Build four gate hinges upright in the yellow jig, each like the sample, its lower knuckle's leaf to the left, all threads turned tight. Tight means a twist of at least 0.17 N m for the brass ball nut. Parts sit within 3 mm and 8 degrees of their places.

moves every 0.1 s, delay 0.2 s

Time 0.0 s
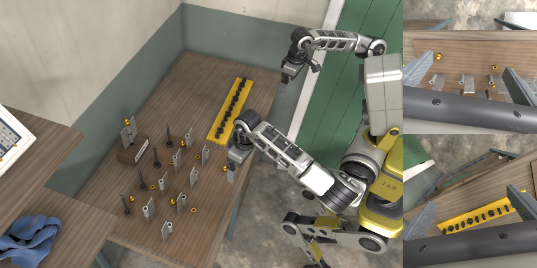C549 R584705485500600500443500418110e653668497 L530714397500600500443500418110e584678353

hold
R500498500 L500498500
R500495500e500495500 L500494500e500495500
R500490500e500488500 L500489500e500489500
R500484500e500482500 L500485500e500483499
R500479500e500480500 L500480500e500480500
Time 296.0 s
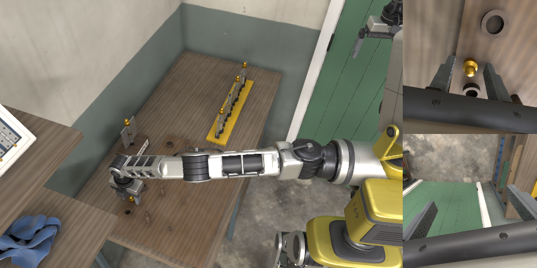C549 R636653462500600500401500511110e680614407 L434766397500600500592500462045e496681376

L500500500
hold
L500500500
hold
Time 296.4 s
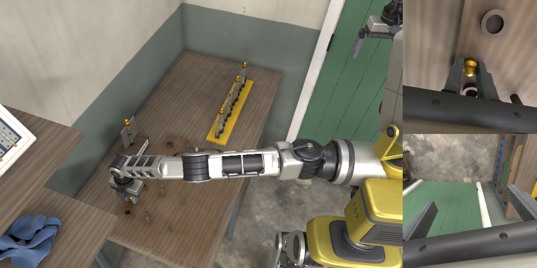C549 R636653462500600500401500511110e680614407 L434766397500600500592500462021e496681376

hold
hold
L504489504500497500500
Re499500500 L510478511500491500500e501487482
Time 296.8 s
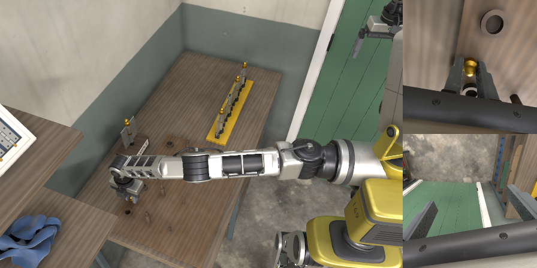C549 R636653462500600500401500511110e680614407 L434766397500600500592500462021e496681376

Re499500499 L521474524499480500500e502482480
L532477539500470500500
L539479546500465500500
L541480548500463500500
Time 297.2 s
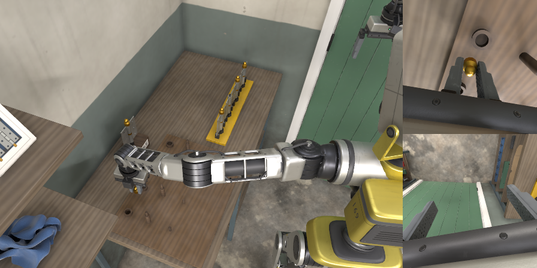C549 R636653462500600500401500511110e680614406 L441758405500600500598500482021e497676370

L542480548501463499500
L541481548501463499500e499498508
L541481548500463499500e498503513
L541481548500462500500e497506518
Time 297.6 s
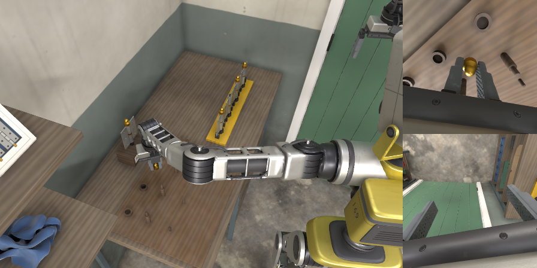C549 R636653462500600500401500511110e680614406 L458749425500600500594500535021e497669369

L541481547500462500500
L541480547501462500500
L541481547500463499500
L541481547500463499500
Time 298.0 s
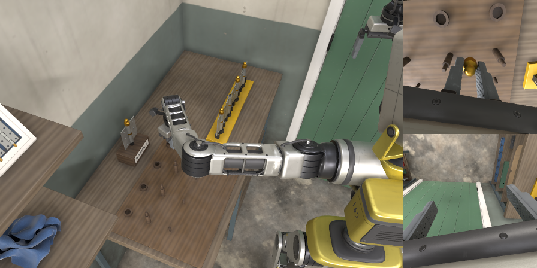C549 R636653462500600500401500511110e680614406 L476741446500600500561500579021e496671376

L540481548500462500500
L540481548500462500500
L541481547500463500500
L541481547500463500500
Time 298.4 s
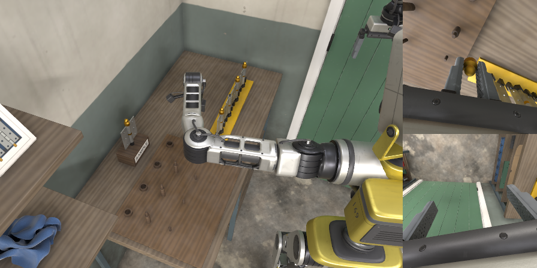C549 R636653462500600500401500511110e680614406 L494732466500600500510500599021e497677391

L541480547500463500500
L541481547500463500500
L540482547501463500500e530498549
L539487546501464500500
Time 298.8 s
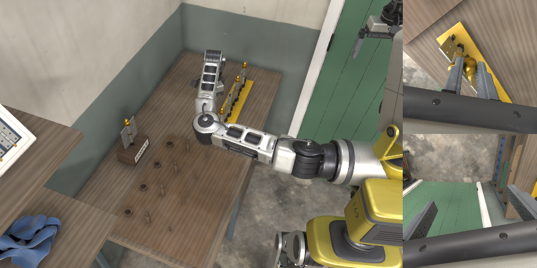C549 R636653462500600500401500511110e680614406 L512724486500600500457500590021e504683413

L534504539500469500500
L526523530500476500500
L514528518501486500500
L505523507
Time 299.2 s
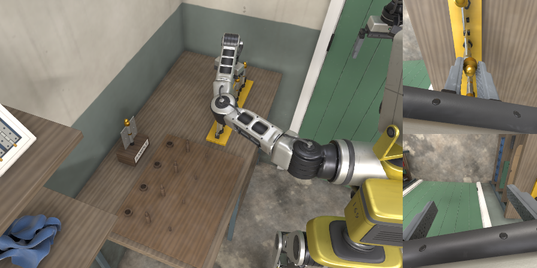C549 R636653462500600500401500511110e680614406 L528722504500600499419501559021e518682433

L500512501
L499504499500500500500
hold
hold
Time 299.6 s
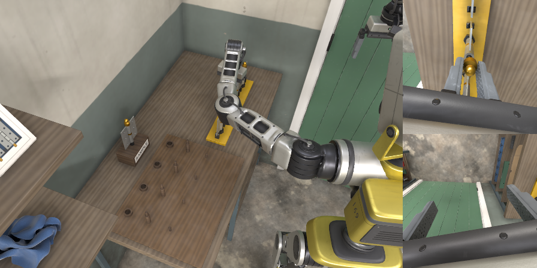C549 R636653462500600500401500511110e680614406 L530730508500600500415500552021e522686437

L501503500
L501506499
L501507499
L500507500
L501507500
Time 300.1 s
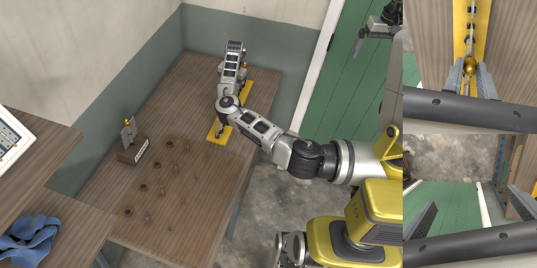C549 R636653462500600500401500511110e680614406 L530731507500600500415500552021e522686436

L501506500
L500504500
hold
hold
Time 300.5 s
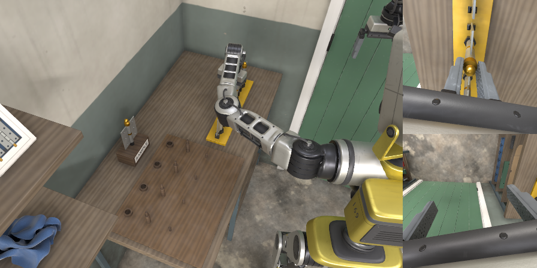C549 R636653462500600500401500511110e680614406 L531734507500600500415500552021e522687436

L500502500500524500500
L500502500500548500500
L500502500500558500500
L500502500500559500500
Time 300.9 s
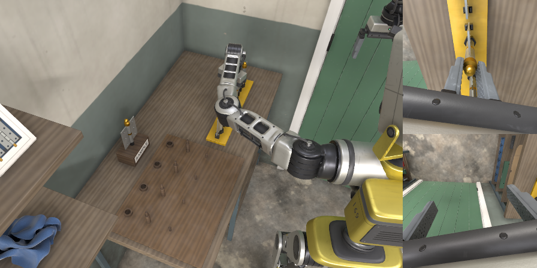C549 R636653462500600500401500511110e680614406 L531734507500600500429500571021e522687436

L499502500500559500500
L499502500500559500500
L500502501501559500500
L500502501501559500500
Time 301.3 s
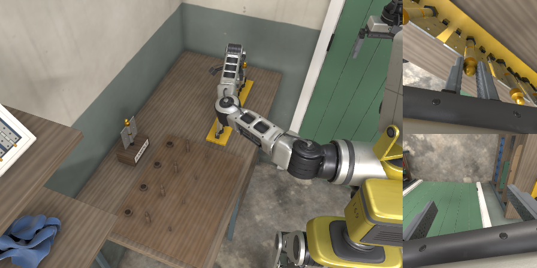C549 R636653462500600500401500511110e680614406 L531734507500600500508500600021e522687436

L500502501500559500500
L500502501500559500500
L500502500501560500500
L500502500501560500500
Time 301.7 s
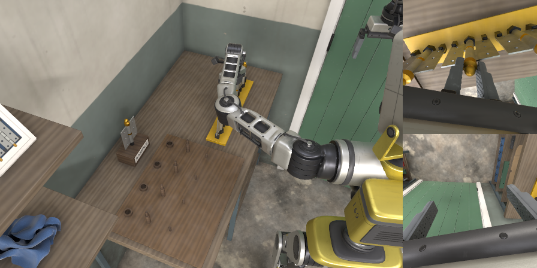C549 R636653462500600500401500511110e680614406 L531734507500600500587500549021e522686436

L500502501500559500500
L500502501500559500500
L500502501500559500500
L500502501500559500500
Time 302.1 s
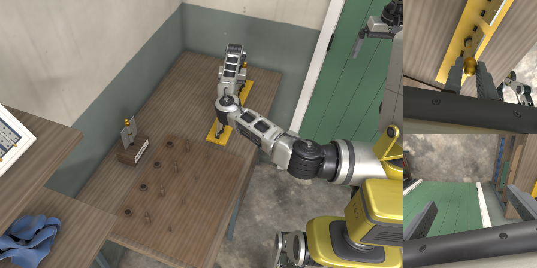C549 R636653462500600500401500511110e680614406 L531734507500600500597500475021e521685436

L500502501500559500500
L500502500501559499500
L500502500500559499500
L500502500500559500500
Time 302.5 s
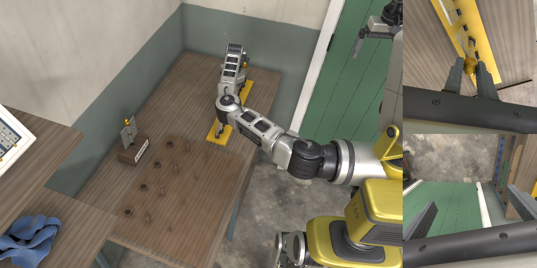C549 R636653462500600500401500511110e680614406 L531734507500600500544500410021e521685436

L500502501500559500500
L500503500500559500500
L500503500500559500500
L500503500500560500500
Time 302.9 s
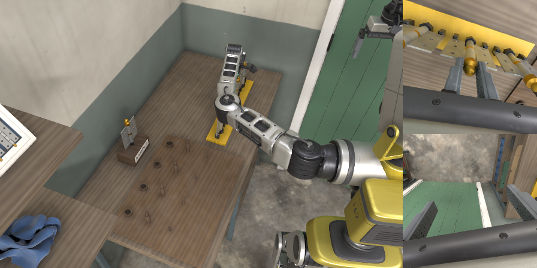C549 R636653462500600500401500511110e680614406 L531734507500600500459500409021e521684436

L500503501500560500500
L500503500500555500500
L500502500500535500500
hold
